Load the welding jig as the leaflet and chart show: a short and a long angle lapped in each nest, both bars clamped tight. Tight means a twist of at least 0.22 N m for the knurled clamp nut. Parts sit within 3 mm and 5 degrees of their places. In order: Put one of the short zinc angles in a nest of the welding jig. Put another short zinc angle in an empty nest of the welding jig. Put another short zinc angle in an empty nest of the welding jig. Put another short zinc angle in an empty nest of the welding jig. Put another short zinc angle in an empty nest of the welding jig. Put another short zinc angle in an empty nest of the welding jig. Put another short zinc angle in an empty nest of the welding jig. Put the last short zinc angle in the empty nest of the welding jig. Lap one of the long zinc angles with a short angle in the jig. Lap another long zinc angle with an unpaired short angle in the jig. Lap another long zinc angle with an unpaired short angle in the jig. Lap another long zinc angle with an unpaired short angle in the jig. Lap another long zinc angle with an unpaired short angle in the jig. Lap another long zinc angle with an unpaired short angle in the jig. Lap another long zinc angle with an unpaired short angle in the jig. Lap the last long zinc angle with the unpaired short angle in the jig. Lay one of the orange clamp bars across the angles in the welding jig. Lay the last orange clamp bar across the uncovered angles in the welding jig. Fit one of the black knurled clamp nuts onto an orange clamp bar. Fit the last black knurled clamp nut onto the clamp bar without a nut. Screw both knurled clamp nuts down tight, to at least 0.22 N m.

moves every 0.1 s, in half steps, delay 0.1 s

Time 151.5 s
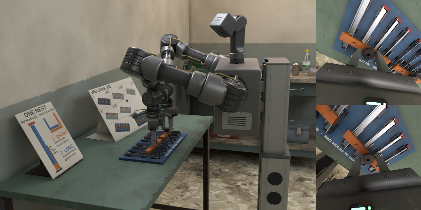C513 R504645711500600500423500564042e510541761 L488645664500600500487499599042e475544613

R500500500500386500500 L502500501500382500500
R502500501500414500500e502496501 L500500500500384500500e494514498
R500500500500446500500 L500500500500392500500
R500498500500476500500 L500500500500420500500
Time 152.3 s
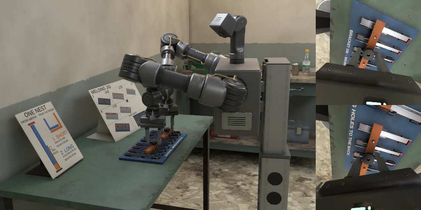C513 R504645711500600500402500481042e511541761 L488645664500600500402500519042e473549611

hold
R500500500500500500480 L500500500500500500480
hold
hold
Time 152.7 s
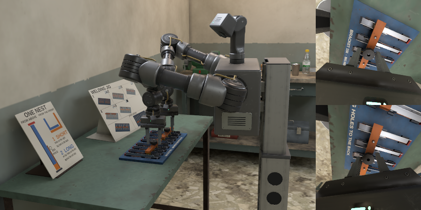C513 R504645711500600500402500481042e511541761 L488645664499600500402499519038e473549612

hold
L503500499501502498500
L503500499501512498500
R500500500500502500500 L503500499500526500500
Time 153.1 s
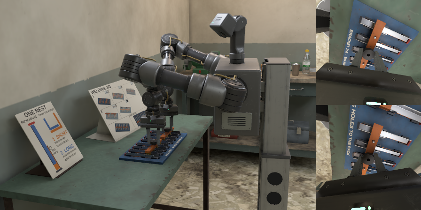C513 R504645711500600500402500481033e511541761 L488645664499600500402499519032e473549612

R500500500500510500500 L503500499498552499500
R500500500500524500500 L503500499498574499500e506484507
R500500500500560500500 L503500499500596500500
R500500500500592500500 L503500499500608500500
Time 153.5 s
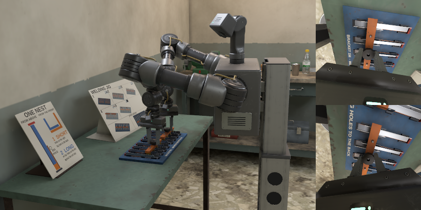C513 R504645711500600500401500489033e511541761 L488645664500600500413500550032e473547612

R500500500500612500500e500498500 L503500499500616500500
R500500500500614500500 L503500499500616500500
R500500500500616500500 L503500499500618500500e511478511
R500500500500614500500 L503500499500614500500
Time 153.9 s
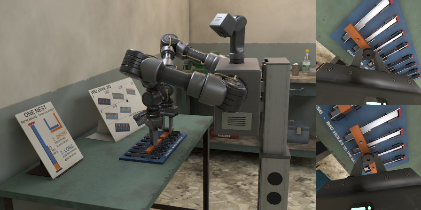C513 R504645711500600500418500557033e510541761 L488645664500600501473499596032e474545613

R500500500500598500500 L503500499500598500500
R500500500500578500500e501498498 L503500499500580500500
R500500500500564500500 L503500499500568500500
R500500500500560500500 L503500499500564500500
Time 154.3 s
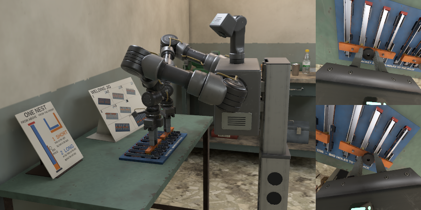C513 R504645711500600500473500596033e510541761 L488645664500600500540500592032e476541614

R500500500500560500500 L503500499500562500500
R500500500500560500500 L503500499500560500500
R500500500500560500500e501496498 L503500499500560500500e508486507
R500500500500558500500 L503500499500560500500
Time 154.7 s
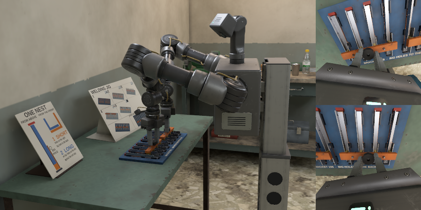C513 R504645711500600500515500599033e510542762 L488645664500600500575499566032e476540615

R500500500500558500500 L503500499500560500500
R500500500500558500500 L501500498500560500500
R500500500500560500500 L501500498500562500500
R500500500500560500500 L501500498499562502500
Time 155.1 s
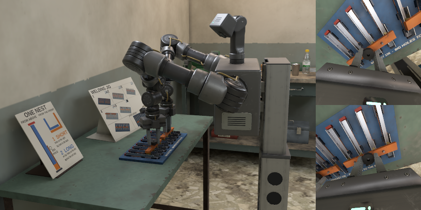C513 R504645711500600500554500584033e511542762 L488645664500600500595499531032e478538616

R500500500500560500500 L501500498499560502500
R500500500500558500500e501496498 L501500498500558500500
R500500500500544500500 L501500498500544500500
R500500500500530500500 L501500498500530500500
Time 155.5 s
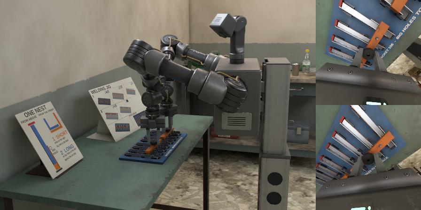C513 R504645711500600500583500555033e510542762 L488645664500600500599500490032e478537616

R500500500500522500500 L501500498500524500500e506490507
R500500500500520500500 L501500498500522500500
R500500500500520500500 L501500498500520500500
R500500500500520500500 L501500498500520500500
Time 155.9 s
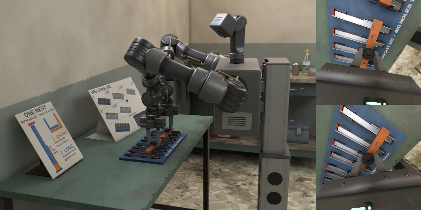C513 R504645711500600500592500540033e510542762 L488645664500600500596500471032e479535617

R500500500500520500500 L501500498500522500500
R500500500500522500500 L501500498500522500500
R500500500500522500500 L501500498500522500500
R500500500500522500500 L501500498500522500500
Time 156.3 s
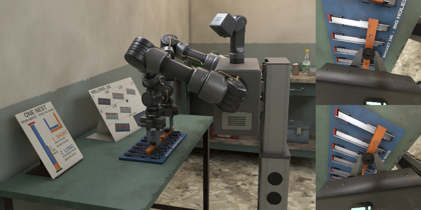C513 R504645711500600500596500527033e510542762 L488645664500600500591500459032e479535618

R500500500500520500500 L501500498500520500500
R500500500500496500500 L500500500500496500500
R500500500500490500500 L500500500500490500500
hold
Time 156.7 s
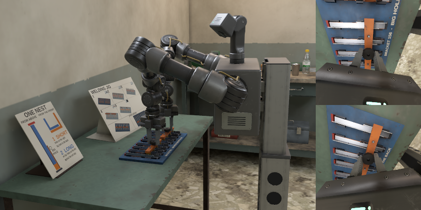C513 R504645711500600500598500518033e510542762 L488645664500600500587500451032e480535618

hold
hold
R501500498500516500500 L500500500500516500500
R501500498500532500500 L500500500499532502500
R501500498500538500500 L500500500499540502500
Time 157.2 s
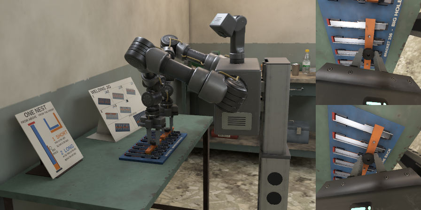C513 R504645711500600500599500514032e510543762 L488645664500600500585500448031e480534618

R501500498500536500500 L500500500500536500500
R501500498500526500500 L500500500500526500500
R501500498500516500500 L500500500500514500500
L500500500500508500500
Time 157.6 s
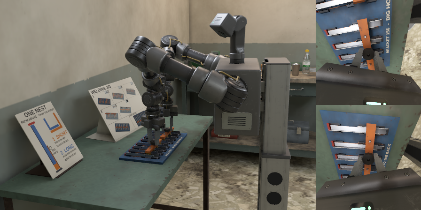C513 R504645711500600500600500496032e510543762 L488645664500600500574500432031e480534618

R501500498500506500500
hold
hold
R501500498500504500514 L500500500500504500515
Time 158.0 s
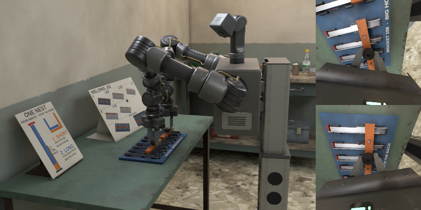C513 R504645711500600500600500493032e510543762 L488645664500600500572500431031e480534619

hold
hold
R500500500
R500498500 L501498498
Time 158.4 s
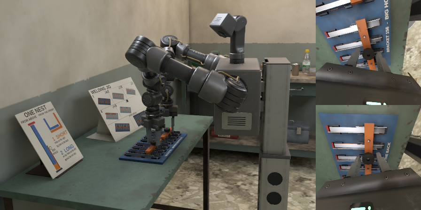C513 R504645711500600500600500492046e510543762 L488645664500600500571500430046e480534619

R500486500 L501486498
R500468500e514468503 L501468498
R502434505e531442508 L500434496
R507406514e550424520 L497406486
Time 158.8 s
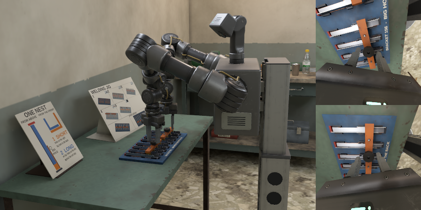C513 R504641711500600500600500491046e511540762 L488641664500600500571500429046e481532618

R516396541e576424547 L487394458
R527406573e596440573 L476406426e530428404
R535440600e605472594 L465440398e518452389
R539472613e601500598 L461472387e508478389
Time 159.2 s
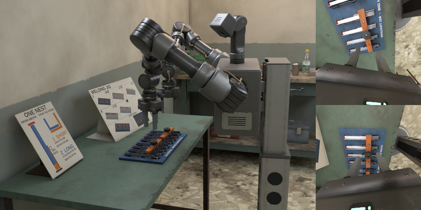C513 R508621721499600500600501491046e526526771 L484621654500600500571501429046e487517604

R534494598 L465492404
R523500567 L477498435e494508433
R512502535 L487500467e491516462
R504500512 L494502487e490516483
